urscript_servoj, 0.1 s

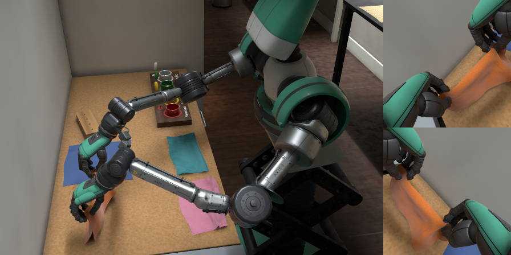R joints 73 0 -54 63 28 -75 34, 654 64 900, 1 0 -100, 97 24 0, 0, tips 17 47 121, 22 59 126, 4 54 124, -12 51 122, -27 52 109. L joints 62 38 -39 82 50 -72 11, 653 232 900, -1 0 -100, -97 25 1, 0, tips 15 -51 121, 22 -63 125, 4 -69 124, -12 -63 121, -27 -66 109. Torso joints 221. Base. Camera 497 1131 1763, -11 -82 -56, -99 14 -1
servoj([1.2685, 0.0047, -0.9376, 1.0991, 0.4901, -1.3052, 0.5924]) # right
rq_move(255) # right
set_thumb([0.017, 0.047, 0.121]) # right
set_index([0.022, 0.059, 0.126]) # right
set_middle([0.004, 0.054, 0.124]) # right
set_ring([-0.012, 0.051, 0.122]) # right
set_little([-0.027, 0.052, 0.109]) # right
servoj([1.0770, 0.6614, -0.6882, 1.4287, 0.8659, -1.2600, 0.1922]) # left
rq_move(255) # left
set_thumb([0.015, -0.051, 0.121]) # left
set_index([0.022, -0.063, 0.125]) # left
set_middle([0.004, -0.069, 0.124]) # left
set_ring([-0.012, -0.063, 0.121]) # left
set_little([-0.027, -0.066, 0.109]) # left
set_torso([0.221])
set_base([0.000, 0.000, 0.0000])

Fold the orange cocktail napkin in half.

servoj([1.2694, 0.0195, -0.9281, 1.1580, 0.5024, -1.3563, 0.5957]) # right
set_thumb([0.017, 0.056, 0.117]) # right
set_index([0.021, 0.045, 0.121]) # right
set_middle([0.004, 0.051, 0.123]) # right
servoj([1.0765, 0.6831, -0.6765, 1.4848, 0.8690, -1.2983, 0.2254]) # left
set_thumb([0.017, -0.059, 0.117]) # left
set_index([0.021, -0.053, 0.122]) # left
set_base([0.000, 0.000, -0.0004])
